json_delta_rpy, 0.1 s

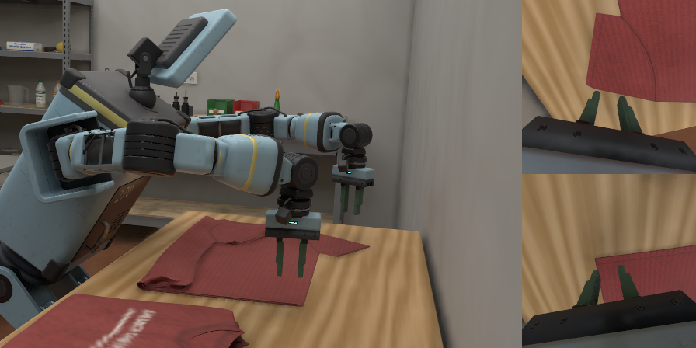R 566 -285 74, 0 0 -100, -99 -10 0, 32. L 666 248 102, 0 0 -100, -85 53 0, 32. Base. Camera 717 -1615 492, -16 97 -16, 98 17 5

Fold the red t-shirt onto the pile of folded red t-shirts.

{"right": {"position": {"x": 2.0, "y": 1.1, "z": -6.7}, "rotation": {"roll": 0.0, "pitch": 0.0, "yaw": -1.1}}, "left": {"position": {"x": 6.3, "y": -0.4, "z": -9.7}}}
